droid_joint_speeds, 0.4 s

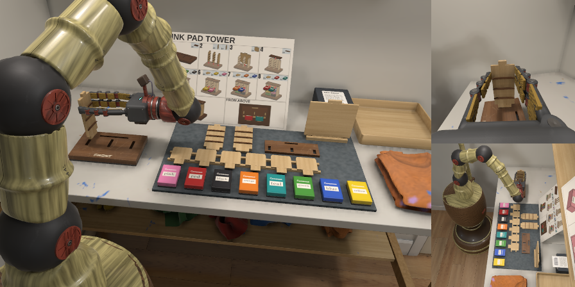R joints -2 12 46 91 75 95 32, 460 281 148, -29 96 -6, 96 29 -5, 57. Torso joints 70. Base. Camera -203 -417 662, 74 34 -58, 43 -90 3

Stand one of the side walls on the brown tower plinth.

[-0.05, 0.09, 0.04, -0.06, 0.01, 0.11, -0.16, 0.64, 0.000, 0.000, 0.000, 0.000]
